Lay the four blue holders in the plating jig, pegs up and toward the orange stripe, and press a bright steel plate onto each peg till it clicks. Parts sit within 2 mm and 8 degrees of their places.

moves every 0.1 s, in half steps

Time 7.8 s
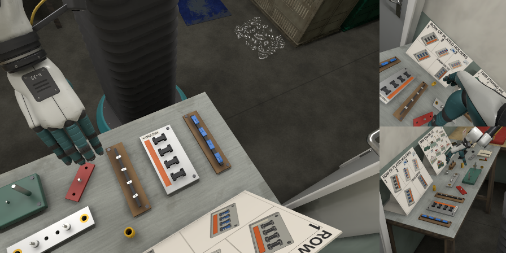C561 R455603305500600500559500419096t515488623i521606624m504606625r487607622l472604602e377514357

R501498503
B501503500
B504511501
R505496504 B508523502
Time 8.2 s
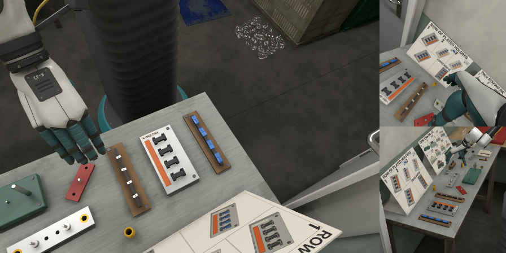C561 R457603306501600500559500419096t515488623i521606624m504606625r487607622l472604602e379514358

B513534503
B517544504
B519551505
B521557505
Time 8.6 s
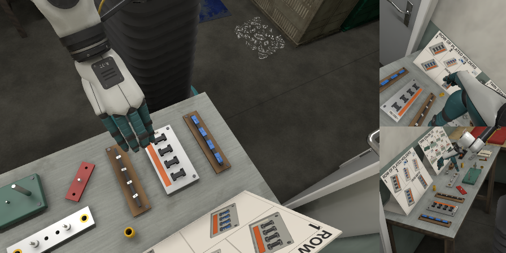C561 R481603313500600500560500420096t515488623i521606624m504606625r487607622l472604602e399513362

B522560505
B522562506
B521559506
B521556505
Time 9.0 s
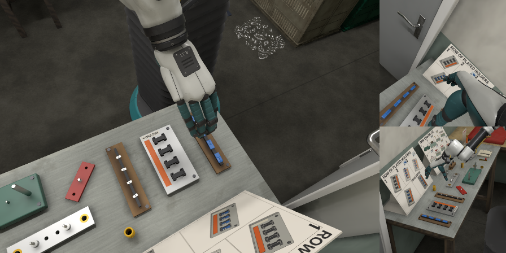C561 R506603319500600500561500421096t515488623i521606624m504606625r487607622l472604602e427514369

B519551505
B516543504
B512534503
B508523502
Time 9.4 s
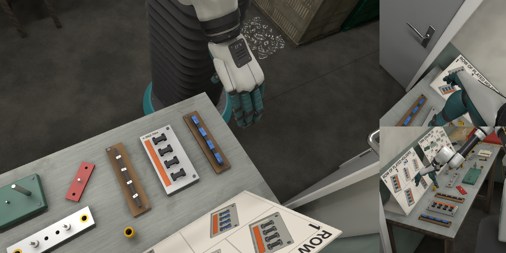C561 R529603326500600500562500422096t515488623i521606624m504606625r487607622l472604602e446515374

B504512501
hold
hold
hold
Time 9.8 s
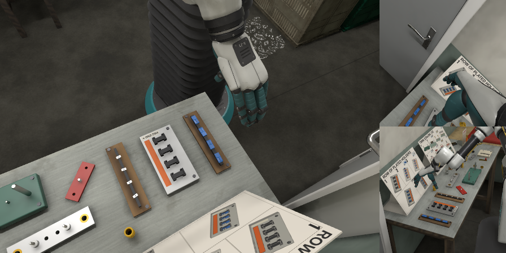C561 R529603326500600500562500422096t515488623i521606624m504606625r487607622l472604602e450515375

hold
hold
hold
hold
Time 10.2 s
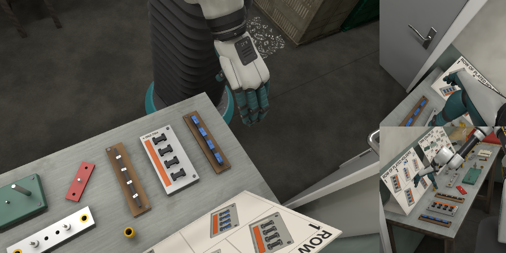C561 R530603327500600500562500422096t515488623i521606624m504606625r487607622l472604602e450514375

hold
hold
hold
R500496500497500501500
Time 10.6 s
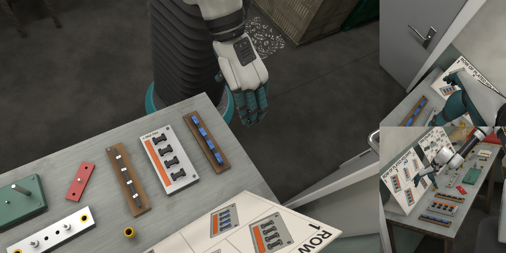C561 R530603326500600500562500422096t515488623i521606624m504606625r487607622l472604602e450514375

R493496496
R485494489497500503500
R477494482494500504500
R472494478491498508500
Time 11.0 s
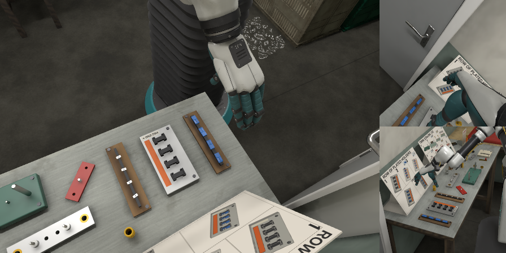C561 R527602324498600498562499422096t515488623i521606624m504606625r487607622l472604602e448516376

R465498473490498509500
R457498471492498510500
R449500470494498513500
R444504473493496515500
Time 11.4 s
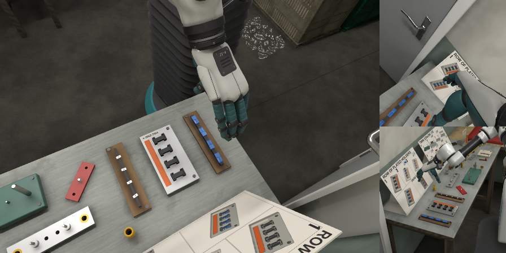C561 R517603317491599492564500423096t515488623i521606624m504606625r487607622l472604602e441522377

R441510474495494515500
R438514477497494516500
R436520483500492519500
R436528489502490520500
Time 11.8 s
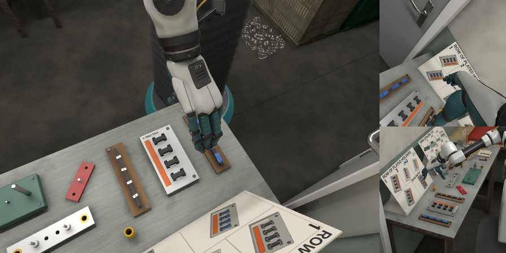C561 R504606313480597490567506426096t515488623i521606624m504606625r487607622l472604602e434534380

R440534497506486519500
R444540502511482518500
R450546511513478517500
R458552518515474513500e486594516
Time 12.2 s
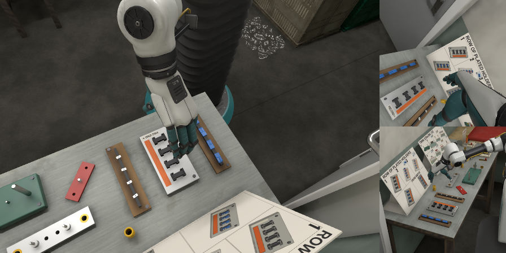C561 R493615313470595494575519436096t515488623i521606624m504606625r487607622l472604602e429547383

R470556526518470510500e491602520
R479556531518464508500e501592515
R490558537519460506500e508588515
R502556539518458502500e514586515
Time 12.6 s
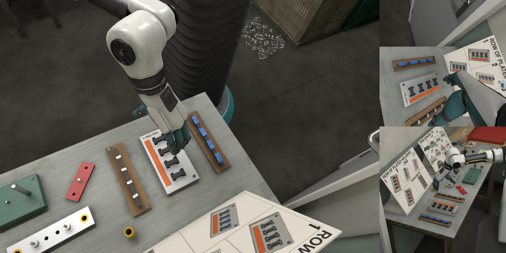C561 R489627319467594498586529459096t515488623i521606624m504606625r487607622l472604602e429566387

R513556542520456498500e523586514
R523552544519454494500
R532548544518452491500
R538542544515450486500
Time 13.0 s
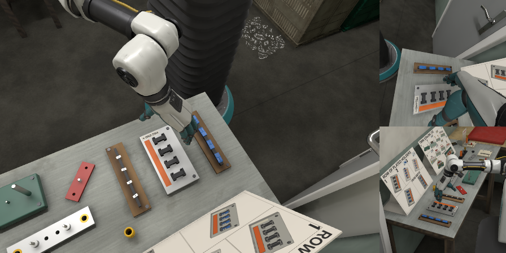C561 R493636327471596500595529488096t515488623i521606624m504606625r487607622l472604602e434582389

R542538544512452483500
R545532542510454482500
R548526539508456482500
R549522537508458482500
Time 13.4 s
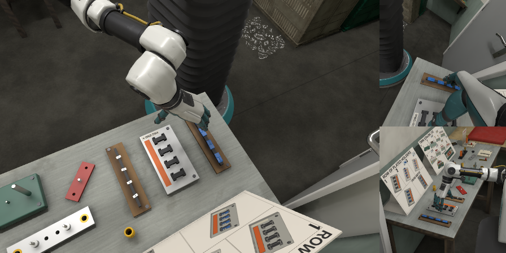C561 R503644335484599499596516524096t515488623i521606624m504606625r487607622l472604602e440593391

R546518532506462481500
R541514529504468482500
R536508525503474484500
R530504523503478486500
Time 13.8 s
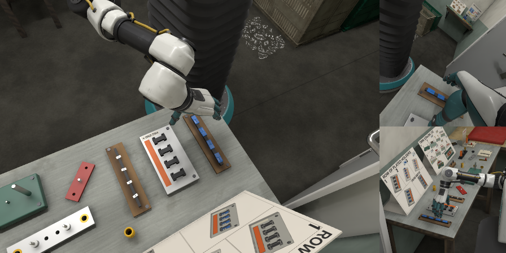C561 R511647341496600500590504544096t515488623i521606624m504606625r487607622l472604602e447601392

R524502517501482490500
R515502511500488494500
R508500507
hold
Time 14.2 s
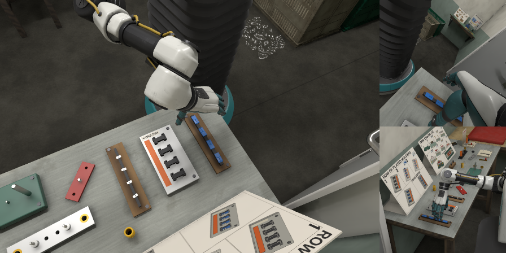C561 R514648342500600500586500551096t515488623i521606624m504606625r487607622l472604602e450603393

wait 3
R502496501
R503494503
hold
hold
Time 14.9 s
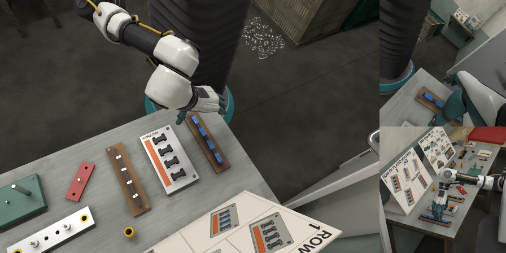C561 R514648343500600500586500550096t515488623i521606624m504606625r487607622l472604602e450603393

R501496503
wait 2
Rm500499500
Ri498500500m500488501r500494501l500499500
Ri496500500m500457488r500467498l502482507
Ri495500500m501442464r502439474l505451500
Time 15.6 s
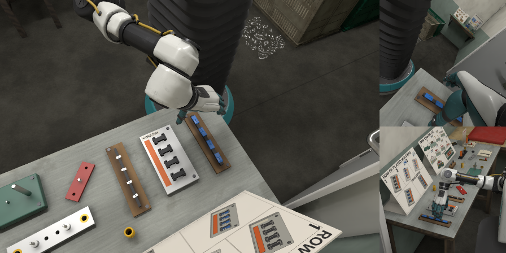C561 R514648343500600500586500550094t515488623i519606624m504587624r487595623l472599605e450603393

Rm502458455r502446453l507438474
Ri498500500m502482466r504471452l505458454
Rm501496486r502495473
Rm500498493r500499489l501500481
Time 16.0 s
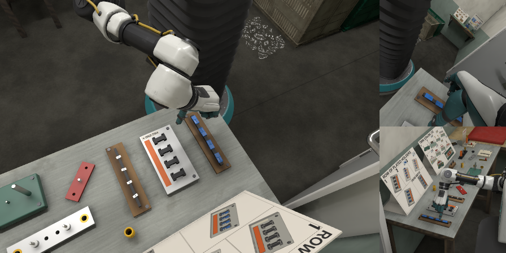C561 R514648343500600500586500550072t515488623i515605624m506544579r490540571l478538567e450603393

Rr500500495l501501493
Rt500510501i500490501m500500497
Rt500512501i500489501
Rt500514501i500486501
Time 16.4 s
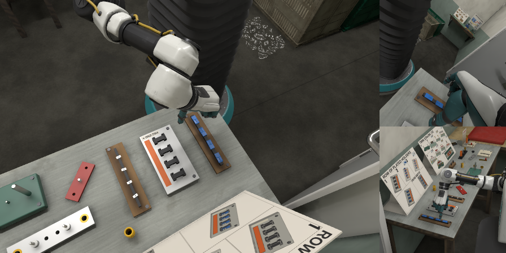C561 R514648343500600500586500550059t515496624i515596625m506544575r490540566l479539560e450603393

Rt500512500i500487500
Rt500513500i500487500
Rt500512500i500488500
Rt500512500i500488500
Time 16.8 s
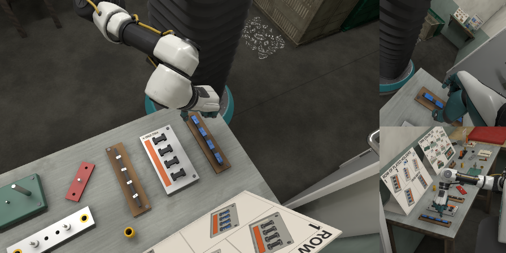C561 R514648343500600500586500550036t515512624i515581625m506544575r490540566l479539560e450603393

Rt500510500i500488500
Rt500509500i500489500
Rt500509500i500495500
Rt500499500i500499500
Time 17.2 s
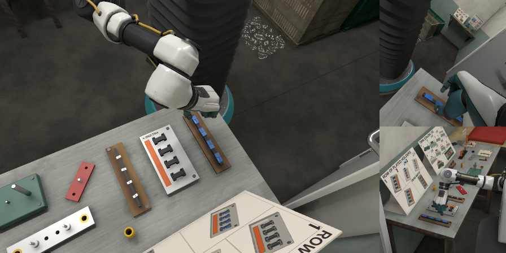C561 R514648343500600500586500550017t515523625i516568625m506544574r490540566l479539560e450603393

Rt500506498i500492498m500500499r500500499l500500499
Rt500503500i500498500m500499500r500501500l500499500
Rt500507499i500495499m500500499r500500499
Rt501514497i502489497m500500497r500500497l500500498
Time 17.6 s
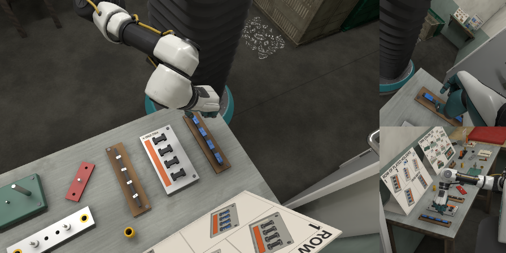C561 R514648343500600500586500550011t515528624i516564625m506543574r490540566l479539560e450603393

Rt500501500i500499500m500501500r500500501l500501500
R501498503501500498500t500496501i499505501m500500502r500500501l500500501
R501500503m500500502r500500502
R499504502i499504501
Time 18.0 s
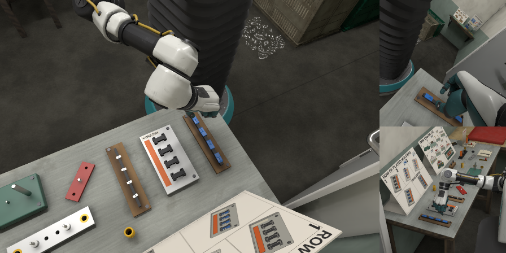C561 R514648343500600500586499550010t515529624i516564625m506544574r490540566l478539560e450603393

R499506502
R501508504501500498500
R501508504
R501512504501500496500
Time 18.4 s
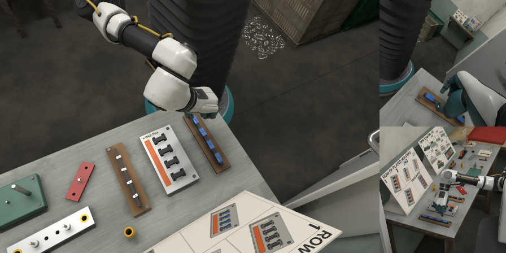C561 R514650343501600501586498550012t515528624i515565625m506544574r490540566l478539560e450604393

R499514504501500496500
R498514506503500497500
R498514506
R501514504501500498500
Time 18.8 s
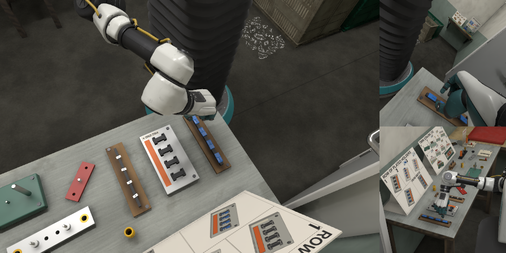C561 R513653344503600502586496550012t515528624i515565625m506544574r490540566l478539560e450604394

R501514504501500498500
R501512504
R501510503501500498500
R501508503
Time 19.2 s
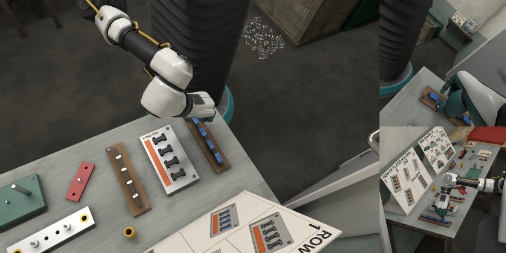C561 R513656344505600503586495550012t515528624i515565625m506544574r490540566l478539560e450606395

R501506503
R499504502
hold
hold
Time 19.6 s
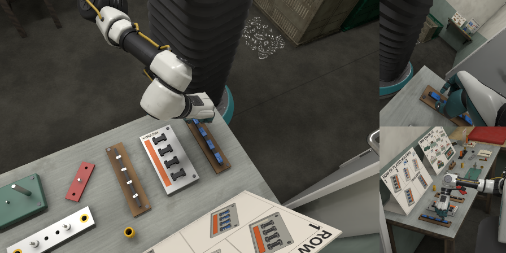C561 R513658344505600503586494550012t515528624i515565625m506544574r490540566l478539560e451606396

hold
R504510506500502500500
R505520510
R504524512
R503518511
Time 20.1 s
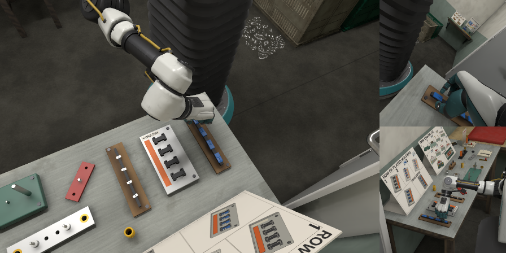C561 R514661346505600503587494549012t515528624i515565625m506544574r490540566l478539560e452608397

R502514507500502500500
R501508503
R502504501
R502502501
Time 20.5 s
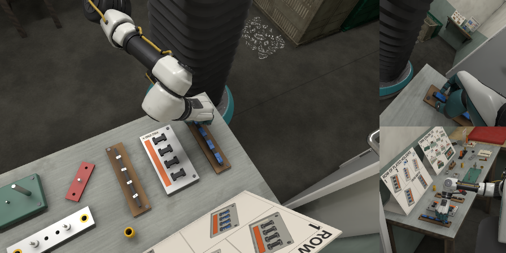C561 R514664346505600503587494549012t515528624i515565625m506544574r490540566l478539560e452609398

hold
R501498503
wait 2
R501494503500498500500t500500501
R501492503
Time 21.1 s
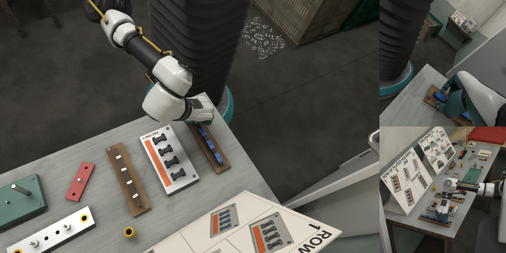C561 R514663346505600503587494549012t515528625i515565625m506544574r490540566l478539560e453609398

R502492501
R502494501
Rt500500499
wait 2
Rt500505500i500495500
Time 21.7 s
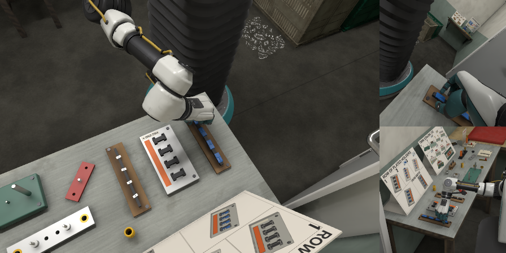C561 R514663346505600503587494550012t515528624i515565625m506544574r490540566l478539560e452609398

Rt500504500
Rt500504500i501495500
Rt500504500i501495500
Ri501495500
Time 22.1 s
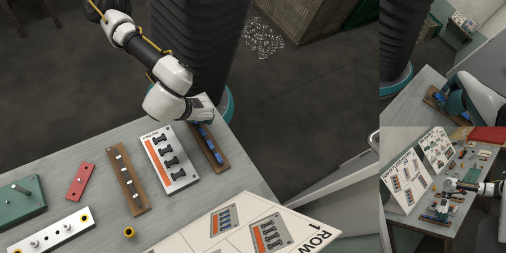C561 R514663346505600503587494550004t515533624i516559626m506544574r490540566l478539560e452609398

Rt500499500i500498500
Rt500503499i500495498m500500499r500500499l500500499
Rt501507498i501493497m500500497r500500497l501500497
R500492500500502500500i501494498
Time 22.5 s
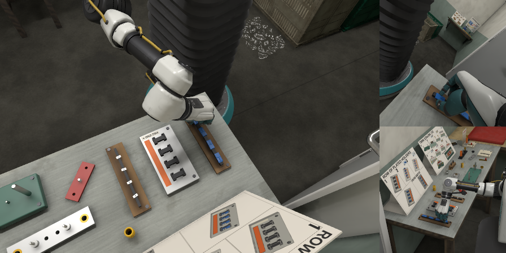C561 R514663346505600503587494549003t515533624i516557625m506544572r490540564l479539558e452609398

R496484499500508500500t501509498m500500497r500500497l501501497
R489476494500520500500m500500497r500500497l501500497
R479472489500538500500t500507498i501493498m500500497r500500497l500500498
R468474483500556500500m500500497r500500497l500500498
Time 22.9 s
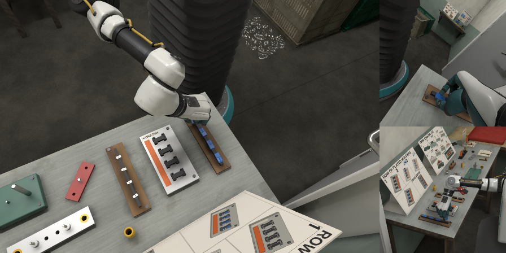C561 R511659344506600502594494533002t515534624i516558626m506544569r490540561l479539555e445604398

R458478475500572500500
R454482474498580499500m500500497r500501498l500501498
R461486476498570499500
R470490482498556499500
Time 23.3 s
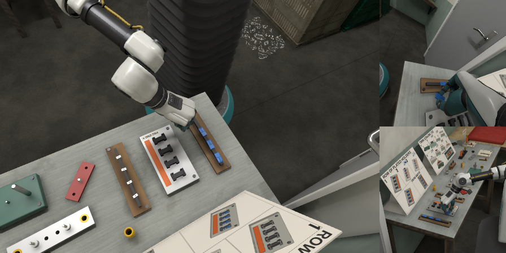C561 R503656340506600500599494490003t515533624i516558625m506544566r490541559l479540553e428584398

R476494483498550499500t501507498m500501498r499501499l500501499
R476496483500548500500
R475496485500548500500
R473498485500548500500
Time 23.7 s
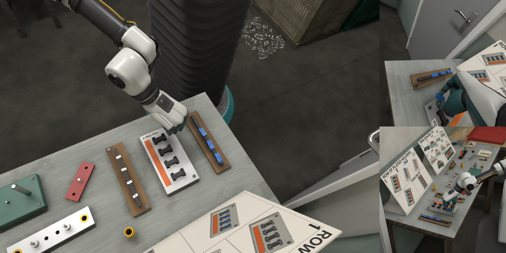C561 R497656336505600498589494455003t515534624i516558625m506545564r490542558l478541552e423572397

R475498485500546500500
R475500485498548499500
R475500485498548499500
R473502485500550500500
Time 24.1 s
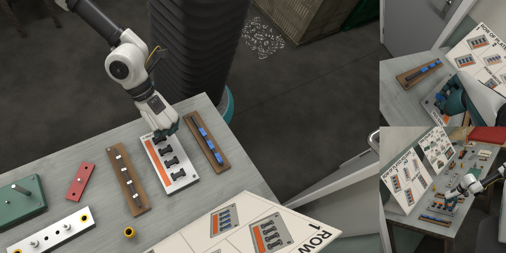C561 R492656333505600496571494429003t515534624i516558625m506545564r490542558l478541552e421572400

R472506482500554500500
R476508483500548500500
R484510490497532501500
R493508496499516502500
